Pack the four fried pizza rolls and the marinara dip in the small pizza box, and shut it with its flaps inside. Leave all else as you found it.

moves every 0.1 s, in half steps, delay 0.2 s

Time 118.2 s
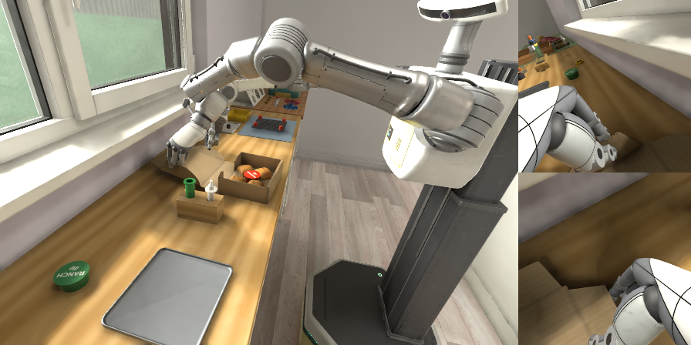C529 R459605486493575434471562573023t514524634i517579635m507547581r489543571e549540538 L441598433470595507534504594000t517457634i520443636m507451568r489453560e517508399

Ri499498500 Lt507486495
Lt507486495
Lt505490497i500511496
Ri500497500 Lt502497499i500503499
R504498498 Lt500501500i501500500
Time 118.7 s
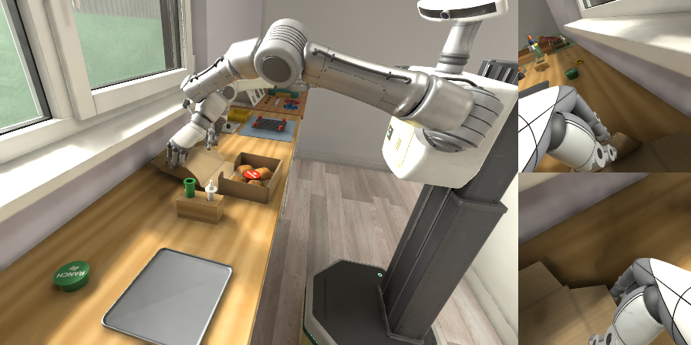C529 R459605486493575434471562573023t514524634i516579635m507547581r489543571e548540538 L441598433470595507534504594000t517457634i519443636m507451568r489453560e517508399

Ri501497500 Li501500500
Lt500501500i500500499
Ri501496500 Lt500501500i500499500
Lt499503500i500497500
Lt499507500i499491499m500501504r500502503
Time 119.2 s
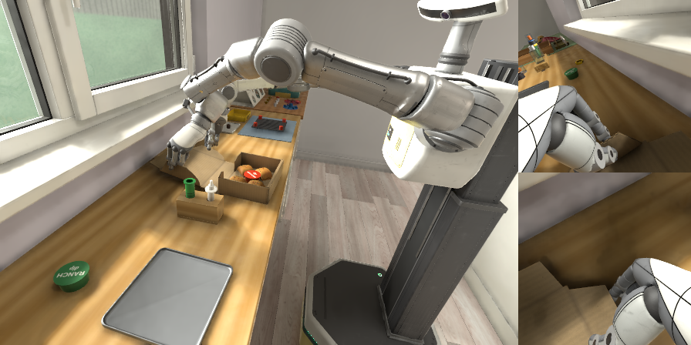C529 R459605486493575434471562573022t514524634i516578636m507546581r489543571e548540538 L441598433470595507534504594000t517459634i519441636m507451568r489453560e517508399

Lt498510500i497488499m500502508r500503507
Lt498511500i497488499m500502508r500503507
Lt498512500i498490500m500500506r500501506
Ri499499499 Lt499508500m500501503r500500504
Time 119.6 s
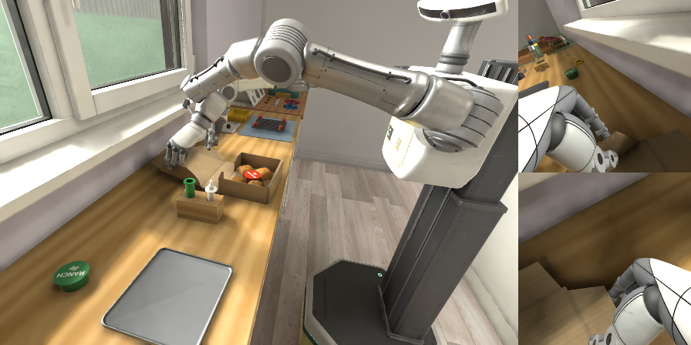C529 R459605486493575434471562573022t514524634i517576636m507546581r489543571e548540538 L441598433470595507534504594012t515469634i517429635m507453575r489456567e517508399

Lt500503500i500496500m499500502r500500503
Lm499500502
Ri500501500
hold
